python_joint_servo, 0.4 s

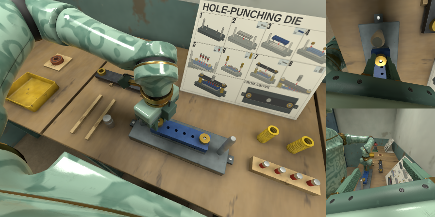R joints 52 40 6 97 -92 116 -94, 452 -259 1231, 2 100 -9, 95 1 30, 110. L joints 96 37 -98 133 -129 101 138, 336 120 933, 0 0 -100, 96 -29 0, 25. Torso joints 308. Base. Camera 142 27 1331, 51 21 -84, 38 -92 0
right.servo_j([0.907, 0.697, 0.109, 1.685, -1.609, 2.018, -1.633])
right.gripper.move(0.110)
left.servo_j([1.681, 0.654, -1.713, 2.320, -2.250, 1.769, 2.405])
left.gripper.move(0.025)
torso.move(0.308)
base.move(0.000, 0.000, 0.000)

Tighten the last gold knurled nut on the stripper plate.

right.servo_j([0.906, 0.698, 0.108, 1.683, -1.609, 2.018, -1.636])
left.servo_j([1.793, 0.636, -1.832, 2.319, -2.160, 1.634, 1.618])
left.gripper.move(0.016)
